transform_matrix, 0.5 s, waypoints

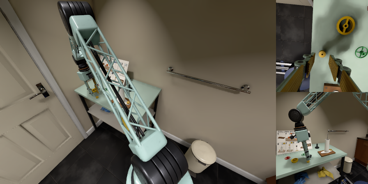R 809 -327 69, -20 1 -98, -3 -100 0, 48. Camera 24 138 740, 41 -66 -63, -85 -53 0
matrix: 0.979 -0.033 -0.201 0.809 -0.032 -0.999 0.007 -0.327 -0.201 -0.001 -0.980 0.069; gripper: 0.048

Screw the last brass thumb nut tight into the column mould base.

matrix: 0.979 -0.033 -0.201 0.810 -0.032 -0.999 0.007 -0.327 -0.201 -0.001 -0.980 0.031
